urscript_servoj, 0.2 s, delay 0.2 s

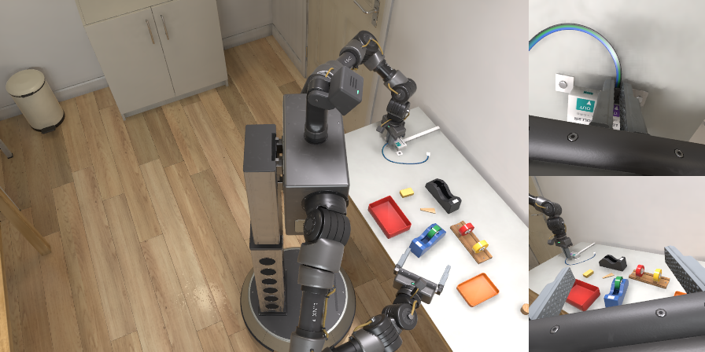R joints -30 59 16 137 -23 16 -129, 376 -260 1107, 53 84 -7, 85 -52 10, 110. L joints 71 63 -105 100 -60 -13 -31, 409 453 822, -1 -1 -100, -41 91 0, 9. Torso joints 816. Base. Camera -26 -902 2415, -5 59 -80, 100 2 -5
servoj([-0.5312, 1.0347, 0.2758, 2.3855, -0.4024, 0.2792, -2.2523]) # right
rq_move(0) # right
servoj([1.2318, 1.0920, -1.8319, 1.7449, -1.0399, -0.2354, -0.5429]) # left
rq_move(235) # left
set_torso([0.816])
set_base([0.000, 0.000, 0.0000])

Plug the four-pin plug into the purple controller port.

servoj([-0.5191, 1.0361, 0.2651, 2.3839, -0.4036, 0.2738, -2.2502]) # right
servoj([1.2330, 1.0858, -1.8300, 1.7215, -1.0365, -0.2317, -0.5545]) # left
rq_move(245) # left
set_base([0.000, 0.000, -0.0005])
